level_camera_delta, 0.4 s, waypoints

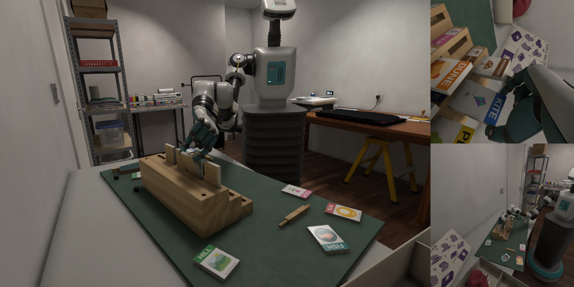R -73 197 570, -57 68 -46, 66 5 -75, 35, tips 16 11 124, 16 76 125, 6 45 63, -10 43 56, -22 41 51. Base. Camera 387, -1 29 96, 100 4 0

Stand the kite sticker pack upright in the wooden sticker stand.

R518510515501501500485t501516498i501485497m500499500r500500500l501499501 B500500500
